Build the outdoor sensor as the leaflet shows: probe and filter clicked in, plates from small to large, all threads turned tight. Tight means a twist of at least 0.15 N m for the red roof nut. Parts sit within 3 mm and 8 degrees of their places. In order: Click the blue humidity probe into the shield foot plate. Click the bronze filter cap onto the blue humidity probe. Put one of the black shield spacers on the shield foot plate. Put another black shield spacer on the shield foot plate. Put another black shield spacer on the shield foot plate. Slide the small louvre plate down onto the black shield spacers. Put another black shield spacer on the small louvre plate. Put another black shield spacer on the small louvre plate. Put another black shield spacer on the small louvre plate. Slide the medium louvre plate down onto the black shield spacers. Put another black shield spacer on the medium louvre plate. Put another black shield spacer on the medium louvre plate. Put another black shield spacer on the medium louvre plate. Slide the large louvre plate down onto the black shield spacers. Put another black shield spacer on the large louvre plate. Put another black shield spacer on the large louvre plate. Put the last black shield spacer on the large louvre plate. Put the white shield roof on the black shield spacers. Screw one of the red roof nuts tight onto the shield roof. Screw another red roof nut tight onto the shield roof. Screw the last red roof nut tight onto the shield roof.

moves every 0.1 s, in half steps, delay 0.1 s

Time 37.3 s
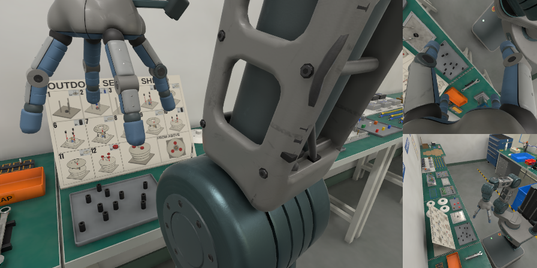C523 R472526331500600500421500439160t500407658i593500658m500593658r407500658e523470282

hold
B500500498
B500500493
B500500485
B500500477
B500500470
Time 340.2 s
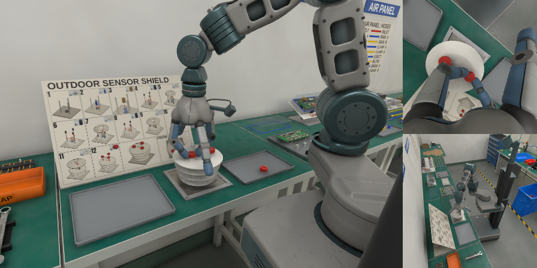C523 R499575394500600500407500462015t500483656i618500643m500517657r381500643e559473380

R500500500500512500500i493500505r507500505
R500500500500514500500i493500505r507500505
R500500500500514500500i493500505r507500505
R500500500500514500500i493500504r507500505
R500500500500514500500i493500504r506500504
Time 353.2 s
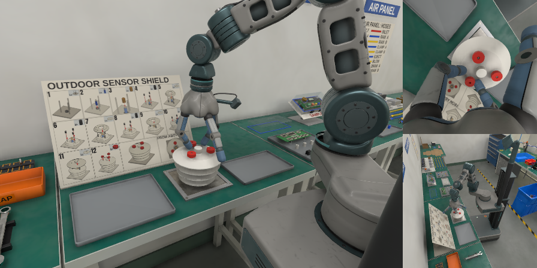C523 R502574410497600505415500447030t500478657i623500638m500528659r377500639e561473384

R456502486m500493498
R479500460t500499500m500496499
R512500459m500499500
R538502480t500505498
R543502512t500506498m500501500
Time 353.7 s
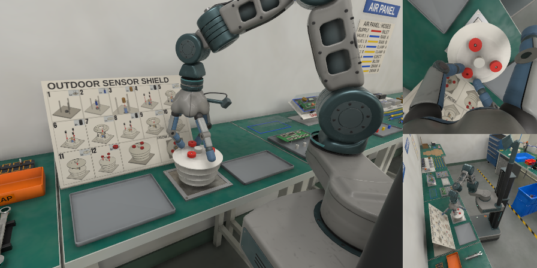C523 R497574408498600505415501447031t500472659i623500638m500522657r376500638e557473383

R520500538
R490500541t500501500
R462502518t500499500
R456502486m500493498
R480500462m500496499
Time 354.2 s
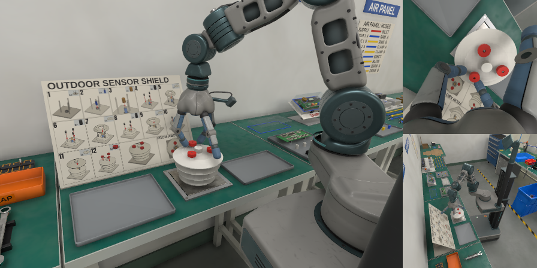C523 R498574413498600504415500447029t500478657i623500638m500525658r376500638e558474385

R512500459m500498500
R536500481t500505499m500501500
R544500514t500506498m500501500
R521500540t500503499
R488500541t500501500
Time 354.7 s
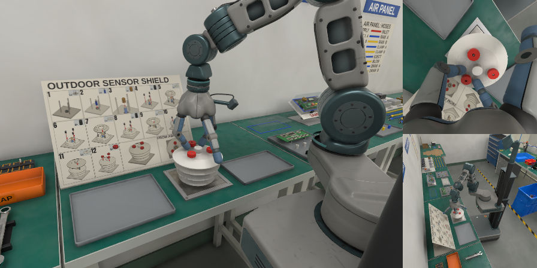C523 R501574408497600505415501447027t500477657i623500638m500523657r376500638e561472383

R460502519t500499501m500495499
R456502486m500492498
R479500460t500499500m500495499
R512500459m500499500
R538502480t500505498m500501500
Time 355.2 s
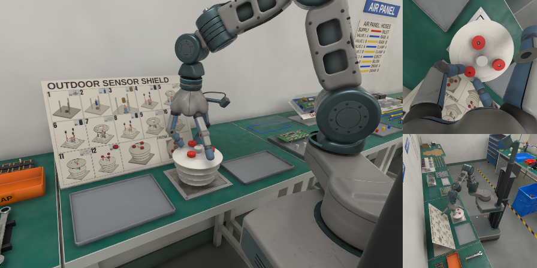C523 R495574410498600505415501448031t500472659i623500638m500522657r376500638e556474384

R544500514t500506498e540500502
R521500540
R490500541t500501500
R462502518t500499500
R456502486m500492498
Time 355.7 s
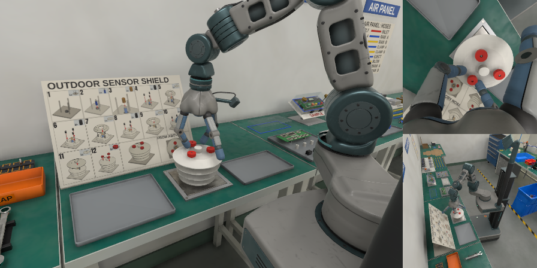C523 R500574412497600505415500447033t500478657i623500638m500530659r376500638e560474385

R480500462m500495498
R510500459m500498499
R538500480t500505499m500501500
R543500512t500506499
R520500538
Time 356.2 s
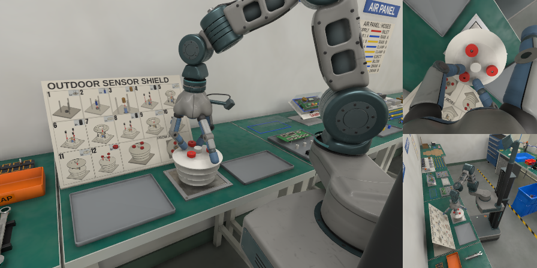C523 R499574407498600505415501447028t500475658i623500638m500522657r376500638e560473383

R488500541t500501500
R460502521t500499500m500495499
R457502488m500492498
R479500460m500495499
R509500455m500499500
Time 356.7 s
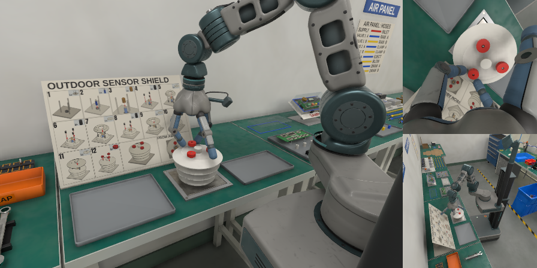C523 R496574412498600504415500447028t500477658i623500638m500524657r376500638e556475385

R515502466t500505498
R503502484t500506498m500501500
Rt500506498
Rm500501500
R503500501
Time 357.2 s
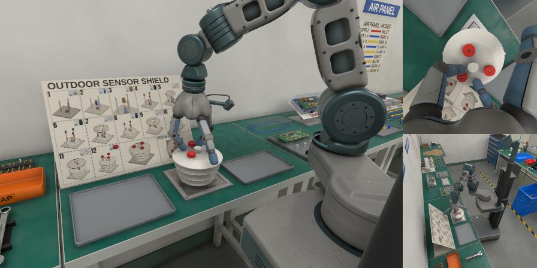C523 R497574406498600505415501447029t500475658i623500638m500523657r376500638e558473383

R521498514t500505498
R536498529
R519500542t500501500
R487500540t500498501
R462502518t500497501
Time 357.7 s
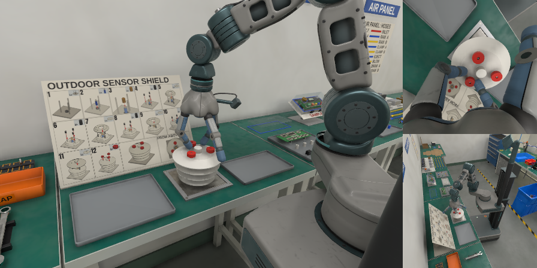C523 R502574410497600504415500447029t500480656i623500638m500528659r376500638e561473384

R456502486m500492498
R479500460m500495499
R512500459m500498499
R538500480t500505499m500501500
R544500514t500506498
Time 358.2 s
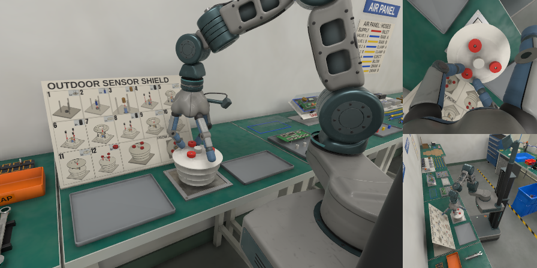C523 R497574408498600505415501447030t500472659i623500638m500522657r376500638e558473383

R520500538t500502500
R488500541
R462502518m500495499
R456502486t500499500m500492498
R479500460m500495499
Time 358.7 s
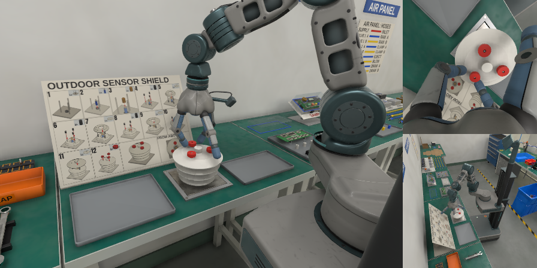C523 R498574413498600504415500447029t500477658i623500638m500526658r376500638e558474385

R512500459m500499500
R538500480t500505498
R544500514t500506498
R521500540m500501500
R488502541t500501500
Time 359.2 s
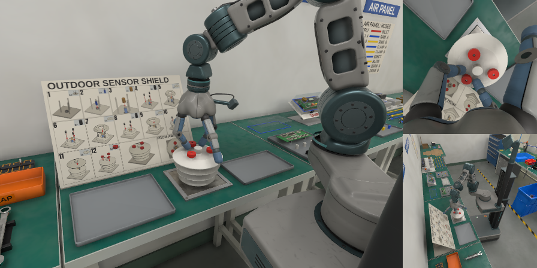C523 R501574408497600505415500447027t500477657i623500638m500522658r376500638e561472383

R462502518t500499500
R456502486m500493498
R480500462
R512500459t500501500m500499499
R536500481t500505499m500501500
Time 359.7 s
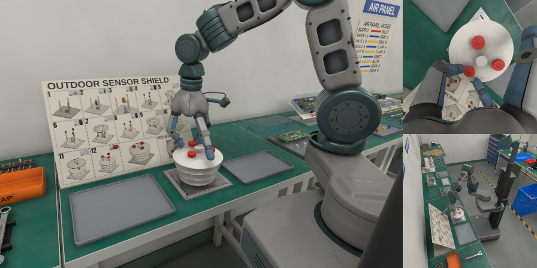C523 R495574411498600505415501448031t500473658i623500638m500523658r376500638e556474384

R544500514t500506499m500501500
R521500540
R488500541t500501500
R462502518t500499500e470516511
R456502486m500492498
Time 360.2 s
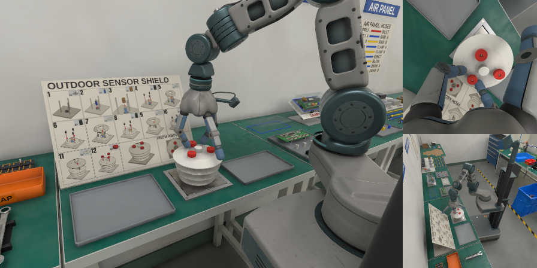C523 R500574412497600504415500447032t500478657i623500638m500529659r376500638e559473385

R479500460
R510500457m500499500
R538500480t500505498m500501500
R544500514t500506498
R521500540
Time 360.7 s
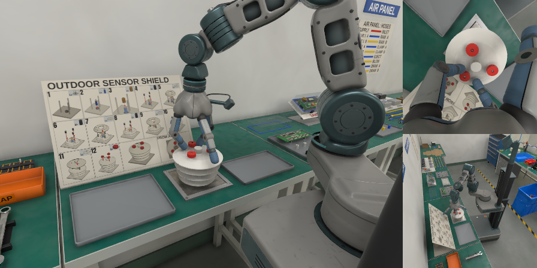C523 R499574407498600505415501447028t500475658i623500638m500522657r376500638e560473383

R490502541t500501500
R462504518t500499501m500495499
R456502486m500493498
R479500460m500496499
R512500459m500499500
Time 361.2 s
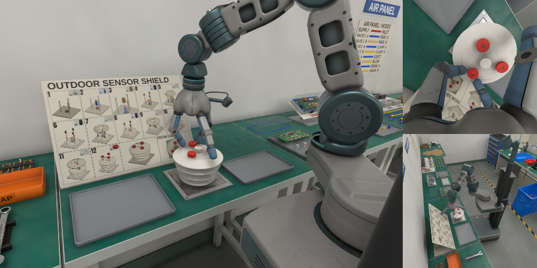C523 R496574412498600504415500447028t500476658i623500638m500524658r376500638e556475385

R538502480t500505498
R543502512t500506497m500501500
R521500540t500503499
R490500543t500501500
R462502518t500499501
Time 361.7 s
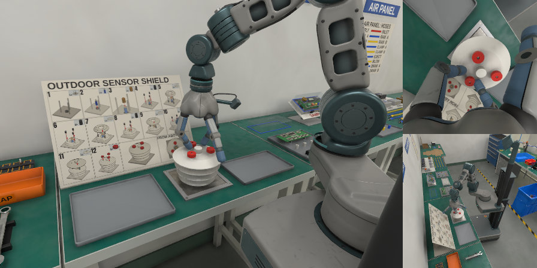C523 R502574410497600505415500447030t500478657i623500638m500527659r376500638e561473384

R456502486m500493498
R479500460t500499500m500496499
R512500459m500498500
R536502481t500505498m500501500
R542500514t500506498m500501500
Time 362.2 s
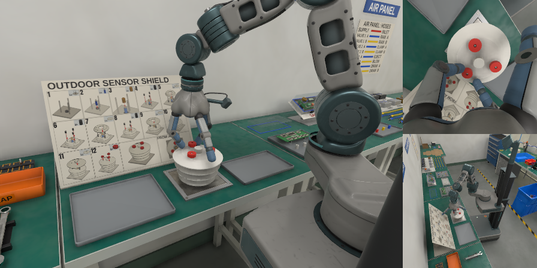C523 R497574408498600505415501447031t500472659i623500638m500522657r376500638e557473383

R520500538
R490500541t500501500
R462502518t500499501m500495499
R456502486m500493498
R479500460t500499500m500496499
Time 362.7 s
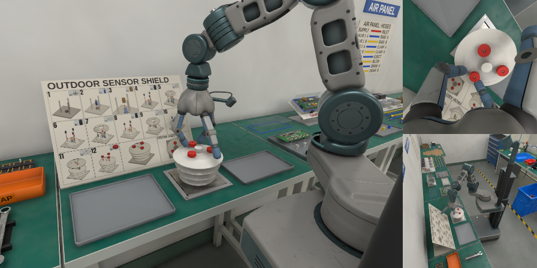C523 R498574413497600504415500447029t500478657i623500638m500525658r376500638e558474385

R512500459m500499500
R538502480t500505498
R545500509t500506498m500501500
R533500519m500501500
Rt500501500
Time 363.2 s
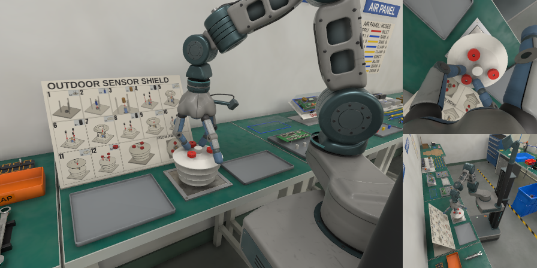C523 R501574408498600505415501447026t500477657i623500638m500522657r376500638e561472383

Rt500499500
Rm500495499
hold
R499500504m500494498
R490502522m500493498
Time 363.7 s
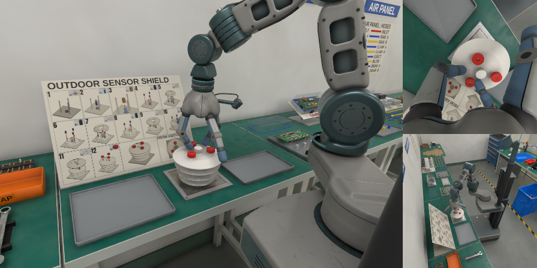C523 R503574409497600505415500447031t500477657i623500638m500527659r376500638e562472383

R475502535m500492497
R460502519
R457502488m500490496
R480500462m500495498
R512498459m500501500
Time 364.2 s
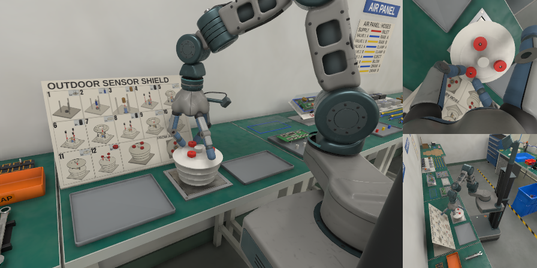C523 R495574411498600505415500448027t500474658i623500638m500520656r376500638e556474385

R538500480t500505499m500504501
R541500512t500506499m500504502
R520500538t500502500
R488500541e488516521
R462502520t500499500e471518515
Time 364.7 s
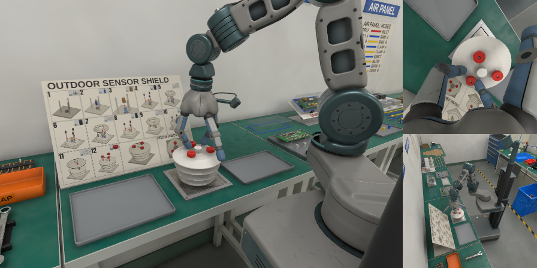C523 R502574410497600505415500447030t500478657i623500638m500527659r376500638e561473383

R459502488m500493498e467512502
R479502460e488498487
R510500459m500499499
R538500480
R543500512t500506498m500501500
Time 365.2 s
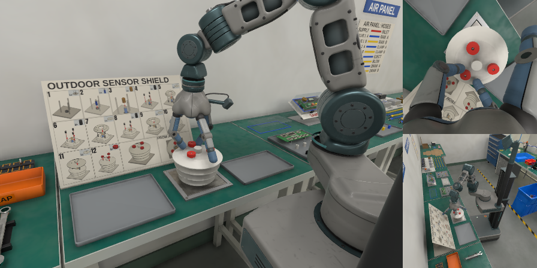C523 R498574407498600505415501447029t500474658i623500638m500522657r376500638e558474383

R521500540t500502499
R488500541
R460502519
R456502486m500492498
R480500462m500495498
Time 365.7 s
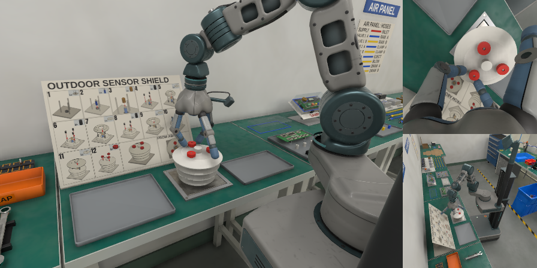C523 R497574412498600504415500447028t500477657i623500638m500525658r376500638e558474385

R512500459m500498499
R538500480t500505499m500501500
R544500514t500506499
R521500540t500502500
R488500541
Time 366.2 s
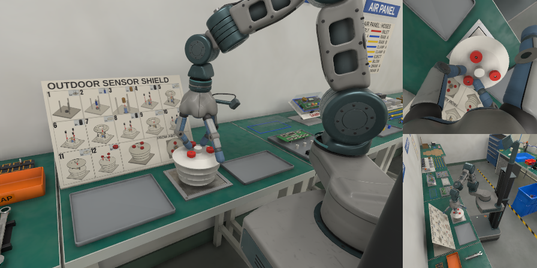C523 R502574409497600505415500447029t500477658i623500638m500526658r376500638e561473383

R462502518t500499500m500495499
R456502486m500491498
R479500460m500494499
R512500459m500498499
R538500482t500505498m500501500
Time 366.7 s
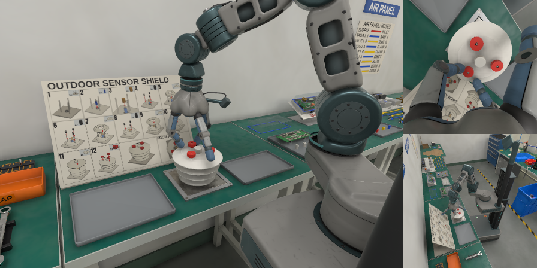C523 R496574409498600505415501448031t500471659i623500638m500522657r376500638e556474384

R544500514t500506498
R521500540
R488502541t500501500
R460502519t500499500
R456502486m500492497
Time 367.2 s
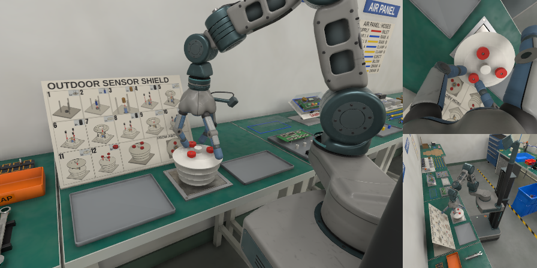C523 R499574413497600504415500447031t500478657i623500638m500528659r376500638e560473385

R480500462m500495498
R512500459m500499499
R538500480t500505499m500501501
R543500512t500506499m500501501
R521500540t500502500
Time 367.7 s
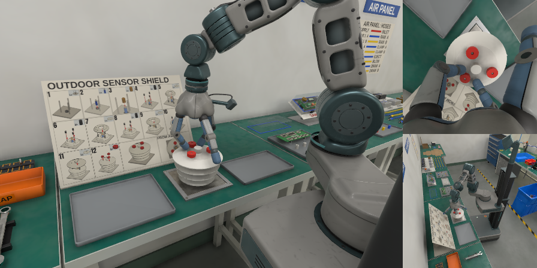C523 R500574407497600505415501447028t500476657i623500638m500523657r376500638e559473383

R488500541
R460502519
R457502488m500492497
R480500462m500495498
R512500459m500499500
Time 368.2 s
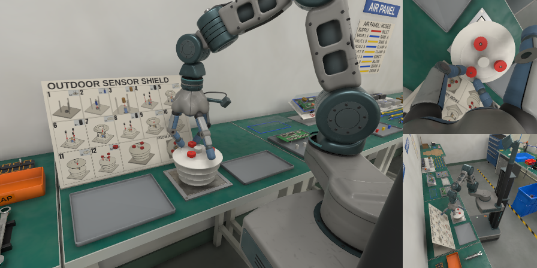C523 R495574411498600505415500448029t500474658i623500638m500523657r376500638e556474385

R538500480
R543502512t500506498m500502501
R521502540t500502499m500501500
R490500543t500500499
R475502522497502499500t500499500
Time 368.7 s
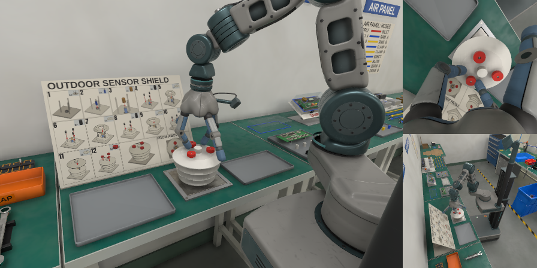C523 R501574411497600504416500446033t500478657i623500638m500530660r376500638e561473384

R480502496495500497500m500492497
R492500481494490495500m500494498
R499500484496472495500m500497499
R501502491497438497500m500500501e503508503
R501500497497408499500m500501501
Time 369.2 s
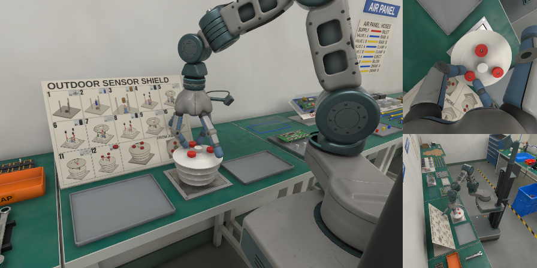C523 R498574410500600500424501435026t500477657i623500638m500522657r376500638e556474385

R503500501500394500500
R500500500500398500500
R499500498500434500500
hold
hold
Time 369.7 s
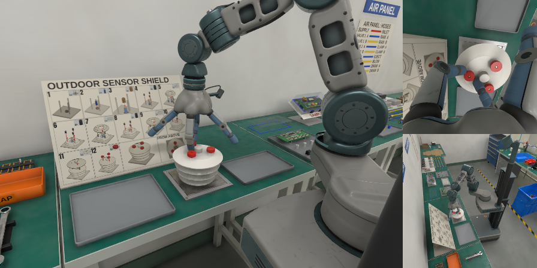C523 R498574410500600500491500400027t500477657i623500638m500523658r376500638e557475386

hold
R501502502500500500500t500505500i501500500m500495500
R499504504
Rt500505500m500495500
R501504502t500499500m500495500
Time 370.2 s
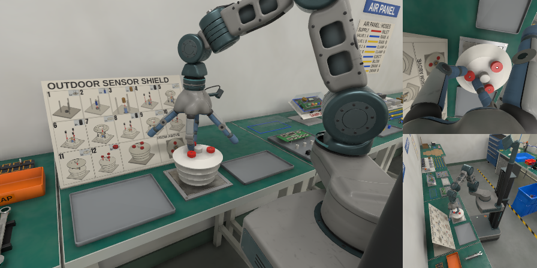C523 R498574410500600500491500400020t500480658i624500638m500519658r376500638e557475386

Rt500507497m500490495r501500501
Rt500520488i497500503m500471481r506500505
Rt500532478i494500506m500457464r507500506
Rt500533476i493500506m500454459r507500506
R501502502500504500500i492500506m500455460r507500505
R501502502500508500500i493500506r507500505
